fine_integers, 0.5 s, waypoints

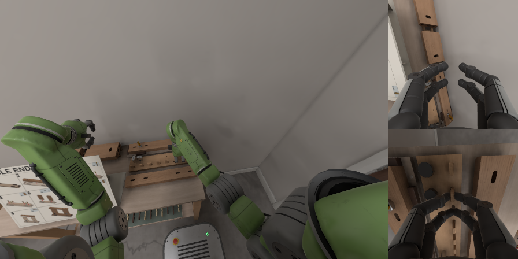R 491 7 908, -1 4 -100, -100 2 1, 2, tips 19 -10 146, 18 8 146, -18 6 146, -18 -5 146. L 512 358 1181, 66 24 -71, 75 -20 63, 19, tips 19 18 146, 18 -18 146, -18 -18 146, -18 18 146. Base. Camera 110 -12 1587, 65 -11 -75, -17 -98 0
49110,697,90806,-21845,22215,546,250,1863,-1044,14599,1842,806,14580,-1842,583,14582,-1842,-467,14597,51245,35850,118059,19918,17731,10212,1939,1858,1787,14636,1842,-1752,14642,-1842,-1813,14599,-1842,1808,14612,0,0,0

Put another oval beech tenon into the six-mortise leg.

51516,2837,94941,-21862,22086,1157,0,1863,308,13965,1842,-1105,13632,-1842,-1186,13618,-1842,1417,13606,51214,35830,118077,19919,17732,10211,1942,1859,1786,14640,1842,-1783,14645,-1842,-1773,14610,-1842,1762,14591,3,0,4
